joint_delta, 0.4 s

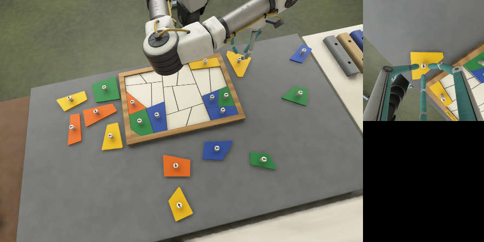R joints 103 34 -80 116 -82 100 -6, 417 -46 64, 0 0 -100, -2 -100 0, 29, tips 0 -21 199, 18 10 199, -18 10 200. Torso joints 231. Base. Camera 743 -565 700, -33 20 -92, 59 81 -4

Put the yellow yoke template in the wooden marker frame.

R490503494506488493501499t500501500i500500500m501499500 B500500500
